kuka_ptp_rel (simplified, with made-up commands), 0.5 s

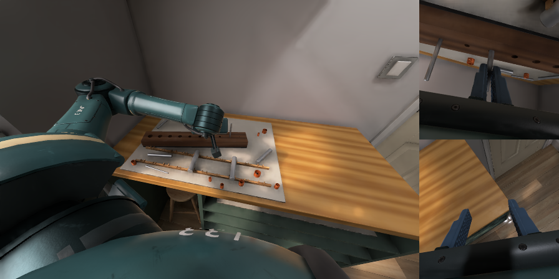R joints 120 79 -96 120 -100 78 42, 471 -351 233, 64 -1 -77, 0 -100 1, 60. L joints 87 60 -93 133 -138 100 -75, 449 290 84, 58 40 -71, -57 82 0, 8. Torso joints 267. Base. Head 35 42. Camera 98 47 419, 61 42 -67, 57 -82 0

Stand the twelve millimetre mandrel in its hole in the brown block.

L: PTP_REL {A1 -0.09, A2 -0.06, A3 -0.11, A4 0.02, A5 -0.32, A6 0.04, A7 0.14}
L: GRIP(23.0)
